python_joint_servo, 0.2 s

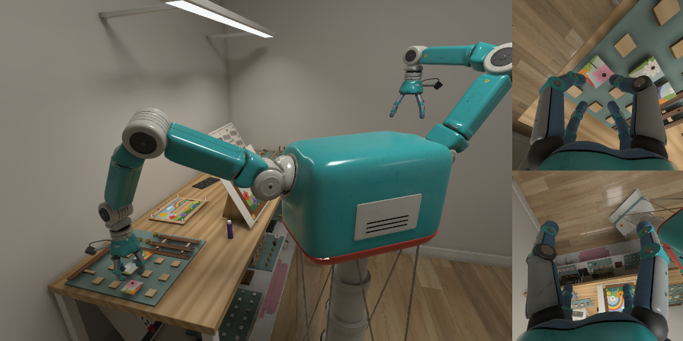R joints 17 146 1 106 -31 93 105, 279 -395 465, 0 0 -100, 0 100 0, 126, tips 0 -73 123, 72 0 123, 0 72 123, -72 0 123. L joints 2 124 -70 99 -36 32 13, 136 695 82, -1 0 -100, 51 86 0, 49, tips 0 31 123, 31 0 123, 0 -31 123, -31 0 123. Torso joints 517. Base. Camera -633 468 654, 91 -23 -35, -26 -97 -4
right.servo_j([0.303, 2.554, 0.023, 1.845, -0.540, 1.632, 1.830])
right.gripper.move(0.126)
right.move_thumb(0.000, -0.073, 0.123)
right.move_index(0.072, 0.000, 0.123)
right.move_middle(0.000, 0.072, 0.123)
right.move_ring(-0.072, 0.000, 0.123)
left.servo_j([0.043, 2.162, -1.227, 1.723, -0.631, 0.567, 0.233])
left.gripper.move(0.049)
left.move_thumb(0.000, 0.031, 0.123)
left.move_index(0.031, 0.000, 0.123)
left.move_middle(0.000, -0.031, 0.123)
left.move_ring(-0.031, 0.000, 0.123)
torso.move(0.517)
base.move(0.000, 0.000, 0.000)

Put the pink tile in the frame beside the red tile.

right.servo_j([0.304, 2.553, 0.023, 1.845, -0.541, 1.632, 1.830])
left.servo_j([0.023, 2.112, -1.223, 1.707, -0.660, 0.534, 0.245])
left.move_index(0.032, 0.000, 0.124)
left.move_ring(-0.031, 0.000, 0.124)
